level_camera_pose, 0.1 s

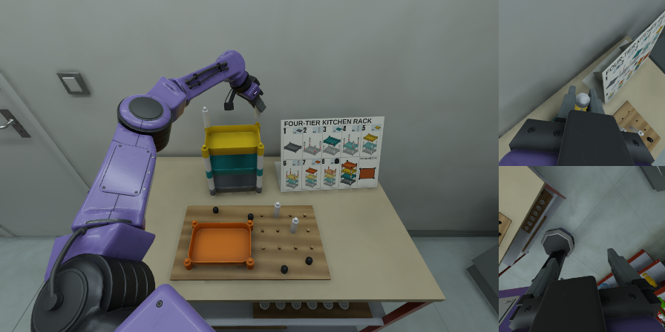R 556 259 -104, 0 100 0, 79 0 -61, 94. L 35 405 748, 45 81 38, 65 0 -76, 25. Base. Head 38 44. Camera 733, 0 69 72, 100 0 0
R639565224500600500579500439094 L509601437545581538565500424025 B500500500 E500500

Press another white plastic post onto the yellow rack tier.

L509601437545581538565499424000 E499500
